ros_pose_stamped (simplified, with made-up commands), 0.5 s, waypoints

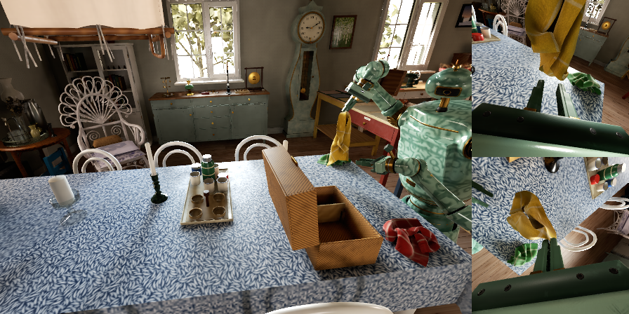R 538 -106 392, 45 -13 -88, 85 -23 47, 2. L 492 26 171, 47 -84 -27, -87 -48 0, 24. Base. Camera 1156 922 683, -6 -90 -44, -100 9 -3
right_pose: {position: {x: 0.5379, y: -0.1063, z: 0.3916}, orientation: {x: 0.772, y: 0.587, z: 0.144, w: 0.196}}
right_gripper: {position: 0.0024}
left_pose: {position: {x: 0.4920, y: 0.0255, z: 0.1709}, orientation: {x: 0.686, y: -0.406, z: 0.521, w: 0.305}}
left_gripper: {position: 0.0238}
base: {forward: 0.0000, left: 0.0000, turn_left: 0.000}

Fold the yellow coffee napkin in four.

right_pose: {position: {x: 0.5447, y: -0.1050, z: 0.3932}, orientation: {x: 0.819, y: 0.518, z: 0.129, w: 0.209}}
right_gripper: {position: 0.0045}
left_pose: {position: {x: 0.5122, y: 0.0255, z: 0.1726}, orientation: {x: 0.676, y: -0.409, z: 0.526, w: 0.316}}
base: {forward: 0.0000, left: 0.0001, turn_left: 0.000}
